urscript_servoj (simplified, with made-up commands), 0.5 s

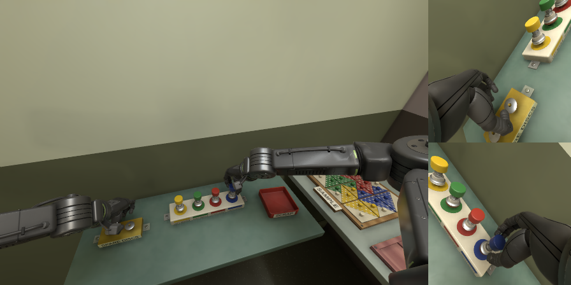R joints 100 58 -115 116 57 -49 56, 514 -201 846, -3 -1 -100, 96 28 -4, 33, tips 12 17 105, 20 62 105, 5 62 105, -8 34 54, -19 34 47. L joints 103 51 -125 118 48 -41 66, 502 159 818, 0 0 -100, -92 40 0, 24, tips 13 -14 91, 13 -65 92, 5 -37 63, -8 -34 56, -18 -32 50. Torso joints 634. Base. Camera 139 -25 1323, 80 -22 -56, -27 -96 0
right: servoj([1.7403, 1.0147, -2.0028, 2.0310, 0.9990, -0.8586, 0.9814])
right: rq_move(152)
right: set_thumb([0.012, 0.017, 0.105])
right: set_index([0.020, 0.062, 0.105])
right: set_middle([0.005, 0.062, 0.105])
right: set_ring([-0.008, 0.034, 0.054])
right: set_little([-0.019, 0.034, 0.047])
left: servoj([1.7975, 0.8883, -2.1894, 2.0524, 0.8314, -0.7173, 1.1483])
left: rq_move(181)
left: set_thumb([0.013, -0.014, 0.091])
left: set_index([0.013, -0.065, 0.092])
left: set_middle([0.005, -0.037, 0.063])
left: set_ring([-0.008, -0.034, 0.056])
left: set_little([-0.018, -0.032, 0.050])
set_torso([0.634])
set_base([0.000, 0.000, 0.0000])

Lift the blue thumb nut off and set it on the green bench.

right: servoj([1.9029, 0.6338, -2.2039, 1.9650, 1.0883, -1.3920, 2.1832])
right: rq_move(157)
right: set_thumb([0.012, 0.019, 0.105])
right: set_index([0.020, 0.061, 0.105])
right: set_middle([0.006, 0.060, 0.105])
right: set_ring([-0.008, 0.034, 0.055])
right: set_little([-0.017, 0.033, 0.050])
left: servoj([1.8022, 0.8899, -2.1897, 2.0555, 0.8358, -0.7192, 1.1464])
left: rq_move(182)
left: set_thumb([0.013, -0.015, 0.090])
left: set_index([0.013, -0.064, 0.092])
set_torso([0.633])
set_base([0.000, 0.000, -0.0001])
